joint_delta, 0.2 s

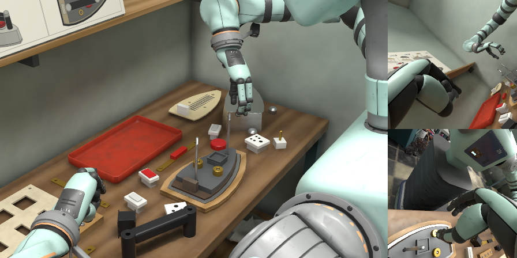R joints 96 80 -76 101 -79 113 46, 427 -244 175, 0 -1 -100, -77 64 0, 38, tips 13 14 105, 20 64 105, 5 65 106. L joints 33 79 -35 125 13 24 47, 451 131 166, 34 -78 -53, -20 49 -85, 0, tips 18 -37 67, 15 -39 104, 5 -37 62. Torso joints 174. Base. Camera -43 596 650, 50 -72 -49, -82 -58 3

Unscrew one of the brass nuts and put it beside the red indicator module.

R478439485506516408562501t500499500i500500500 L500499500500500500500500t500500500i500499501m500500500 B500500500
